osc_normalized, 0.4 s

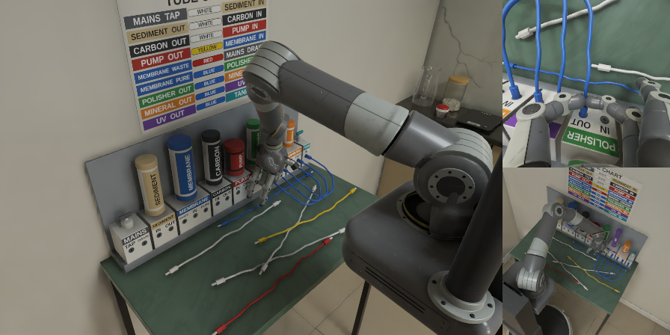R 664 -125 933, 15 -15 -98, -16 97 -17, 0, tips 0 -13 159, 30 94 176, 0 8 158, -30 95 176. Base. Camera -140 623 1715, 65 -53 -55, -63 -78 0

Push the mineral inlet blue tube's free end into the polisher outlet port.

[-0.062, -0.008, -0.008, 0.000, 0.000, 0.000, 1.00, 0.000, 0.000, 0.000, 0.000, 0.000, 0.000, 0.000, 0.000, 0.000, 0.000, 0.000, 0.000, 0.000, 0.000, 0.000]
